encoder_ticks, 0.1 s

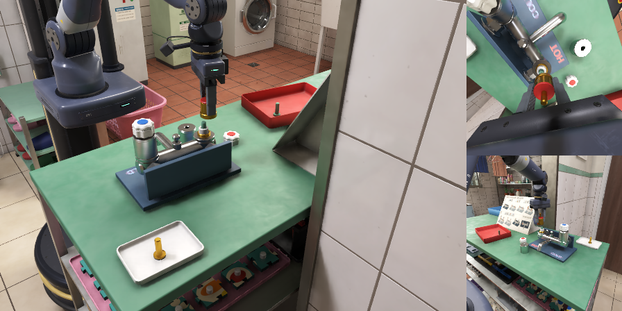R joints -12 45 61 0 74 -59, 598 118 163, 0 0 -100, -95 33 0, 35. Torso joints 525. Base. Camera 1280 -358 552, -66 53 -54, 63 78 1
1908,2559,2747,2049,2886,1380,35,525,0,0,2048

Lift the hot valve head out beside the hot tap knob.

1889,2578,2730,2054,2886,1499,0,525,0,0,2048
